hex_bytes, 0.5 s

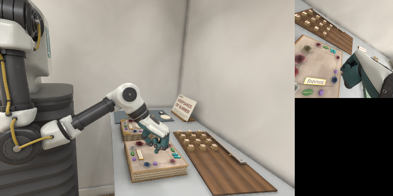R 46 300 485, 0 100 0, 100 0 -3, 0, tips 21 44 80, 17 49 124, 6 43 74, -10 40 66, -22 39 60. Base. Camera 398, 1 23 97, 100 -5 0

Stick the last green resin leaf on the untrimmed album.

7FE80376F80C804800FFF8008008008077EC7FA800800800800800800800800800800800800
